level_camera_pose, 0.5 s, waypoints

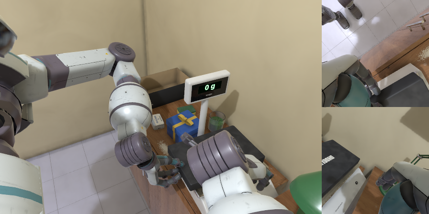R 189 543 328, 0 100 0, 89 0 45, 119, tips 21 -14 152, 30 130 154, 6 130 155. L 51 687 512, 84 40 37, 36 -92 18, 22, tips 21 -39 153, 30 -79 156, 6 -84 154. Camera 1644, -1 62 79, 100 1 0
R547636332500600500589500545119t500500500i500500500m500500500 L513672378584540537536408518022t500500500i500500500m500500500

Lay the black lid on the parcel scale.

L513675377583541537537409519007t503474492i500521493m500511496
